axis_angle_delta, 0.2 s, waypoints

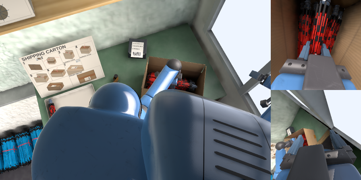R 594 -209 447, 53 34 -78, 12 -94 -33, 94. L 534 150 129, 6 -11 -99, -95 -31 -3, 41. Base. Camera -58 82 1416, 32 17 -93, 47 -88 0

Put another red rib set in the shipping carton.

right position: 0.0 0.0 0.0
left position: -0.1 0.0 -2.9; rotation: -0.17 0.99 0.00 1.6; gripper: 3.1
base: 0.0 0.0 0.0
